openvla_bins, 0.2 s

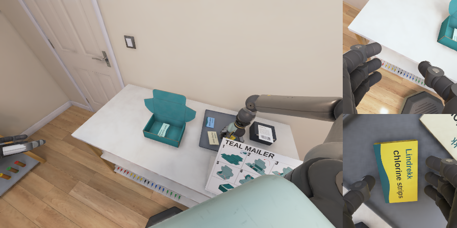R 372 161 804, -1 67 74, -69 -54 48, 69, tips 0 -44 145, 23 42 147, 0 42 146, -23 42 147. L -479 100 428, 13 -6 99, 99 -8 -14, 50, tips 0 35 145, 23 -33 147, 0 -33 147, -23 -33 147. Base. Head -20 47. Camera 1528, 0 -68 -73

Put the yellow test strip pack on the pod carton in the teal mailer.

128 131 132 128 128 128 139 128 128 128 128 128 128 128 128 128 128 128 128 128 128 128 128 128 128 101 128 128 128 128 128 128 128 128 128 128 128 128 128 128 128 128 128
